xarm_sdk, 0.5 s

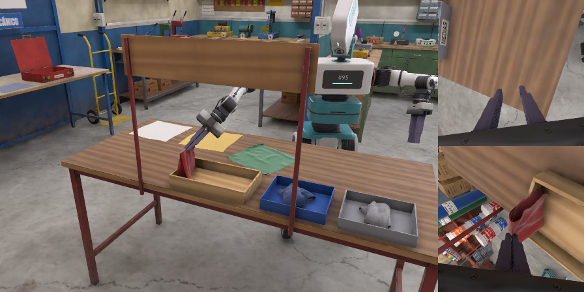R 633 -751 945, 46 -65 -60, 30 75 -59, 3. L 487 250 942, 32 -12 -94, -95 -2 -32, 38. Base. Camera 1974 -534 1523, -92 -6 -39, -6 100 0
right.set_servo_cartesian([633.0, -750.5, 945.1, -135.7, 32.9, -173.7])
right.set_gripper_position(17)
left.set_servo_cartesian([487.1, 250.3, 942.1, -160.9, -6.7, -91.1])
left.set_gripper_position(253)
base.move(0.0, 0.0, 0.0)

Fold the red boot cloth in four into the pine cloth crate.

right.set_servo_cartesian([639.8, -733.7, 941.1, -137.0, 32.4, -175.4])
right.set_gripper_position(0)
left.set_servo_cartesian([487.1, 250.4, 942.0, -160.9, -6.8, -91.2])
